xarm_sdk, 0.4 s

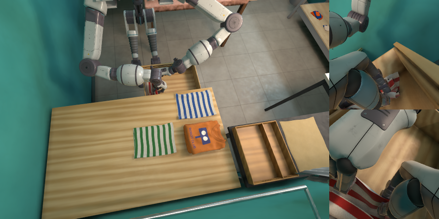R 542 49 693, 0 -47 -89, 0 89 -47, 0, tips 21 45 155, 31 65 156, 5 63 155. L 432 61 695, 1 -37 -93, 1 93 -37, 0, tips 21 -46 154, 30 -64 154, 6 -62 155. Base. Camera 1107 -3 1814, -32 8 -94, 16 99 3
right.set_servo_cartesian([541.8, 49.0, 692.9, -152.3, -0.1, 180.0])
right.set_gripper_position(0)
right.move_thumb(21.5, 45.0, 154.7)
right.move_index(30.6, 64.5, 155.5)
right.move_middle(5.3, 62.7, 155.2)
left.set_servo_cartesian([431.6, 61.1, 695.1, -158.5, 0.4, 179.8])
left.set_gripper_position(0)
left.move_thumb(20.9, -45.9, 153.6)
left.move_index(30.4, -64.0, 154.3)
left.move_middle(5.9, -61.8, 154.8)
base.move(0.0, 0.0, 0.0)

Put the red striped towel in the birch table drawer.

right.set_servo_cartesian([543.2, 71.5, 686.4, -148.8, 0.0, 179.9])
right.move_thumb(23.1, 66.5, 147.6)
right.move_index(29.2, 51.4, 150.7)
right.move_middle(5.9, 57.0, 152.4)
left.set_servo_cartesian([429.7, 86.1, 686.0, -155.7, 0.0, 179.8])
left.move_thumb(22.5, -62.9, 148.0)
left.move_index(29.3, -55.6, 150.8)
left.move_middle(6.4, -56.1, 152.1)
base.move(0.1, -0.1, 0.0)
